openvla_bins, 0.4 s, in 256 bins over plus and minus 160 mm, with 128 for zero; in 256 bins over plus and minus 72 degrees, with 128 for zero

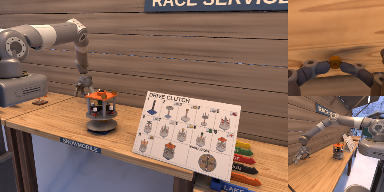R -444 7 1506, 1 88 48, -87 -23 44, 20, tips 0 -24 158, 30 103 172, 0 19 161, -30 101 173. Base. Camera 496, 5 -96 -27

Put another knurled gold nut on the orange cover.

145 103 47 126 158 137 8 128 128 128 128 125 130 128 128 128 128 125 129 128 128 128
